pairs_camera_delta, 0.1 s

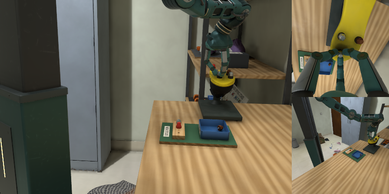R 285 -97 1184, 10 94 33, 93 3 -36, 15, tips 0 -16 153, 14 8 153, -13 8 153. Base. Camera 1207, 1 -97 -25

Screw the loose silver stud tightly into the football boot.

position x=+1 y=+2 z=+0 rotation rx=+2.3 ry=+22.6 rz=+7.9 grip=-15 thumb thumb_x=+0 thumb_y=+6 thumb_z=-2 index index_x=-4 index_y=-2 index_z=-3 middle middle_x=+3 middle_y=-2 middle_z=-3 | base forward=+0 left=+0 turn_left=+0.0
